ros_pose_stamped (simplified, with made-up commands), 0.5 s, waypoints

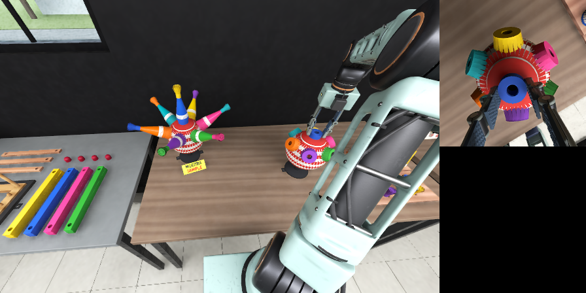R 472 -300 240, 2 -1 -100, -36 -93 0, 44. Base. Camera -1 130 661, 70 -5 -71, -7 -100 0
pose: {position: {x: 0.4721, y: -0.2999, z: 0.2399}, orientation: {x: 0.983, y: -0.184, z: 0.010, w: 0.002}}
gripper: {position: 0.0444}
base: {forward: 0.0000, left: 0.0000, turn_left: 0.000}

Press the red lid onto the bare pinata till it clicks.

pose: {position: {x: 0.4712, y: -0.2998, z: 0.2399}, orientation: {x: 0.982, y: -0.188, z: 0.005, w: -0.002}}
gripper: {position: 0.0545}
base: {forward: -0.0001, left: 0.0001, turn_left: 0.000}
